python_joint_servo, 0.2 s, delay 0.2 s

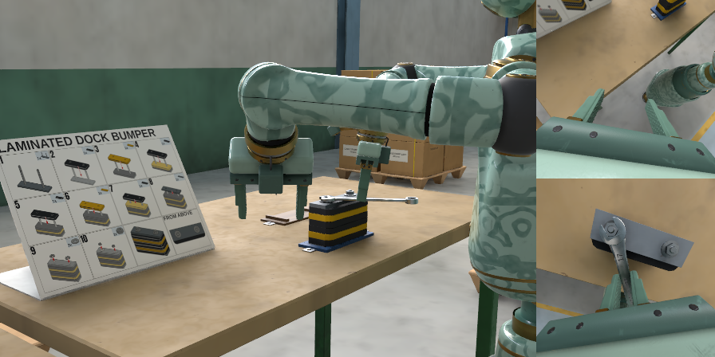R joints 99 19 -97 116 -130 100 53, 390 -22 118, 13 3 -99, 25 -97 1, 18. L joints 109 101 -98 97 -89 98 -101, 373 495 193, 23 -52 -82, -91 -41 -1, 72. Torso joints 326. Base. Camera -14 1343 403, 41 -89 -17, -91 -42 0
right.servo_j([1.726, 0.330, -1.696, 2.030, -2.267, 1.739, 0.930])
right.gripper.move(0.018)
left.servo_j([1.899, 1.754, -1.702, 1.685, -1.555, 1.713, -1.768])
left.gripper.move(0.072)
torso.move(0.326)
base.move(0.000, 0.000, 0.000)

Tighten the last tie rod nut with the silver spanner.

right.servo_j([1.704, 0.245, -1.673, 1.969, -2.301, 1.816, 1.162])
right.gripper.move(0.000)
left.servo_j([1.899, 1.753, -1.703, 1.684, -1.554, 1.713, -1.769])
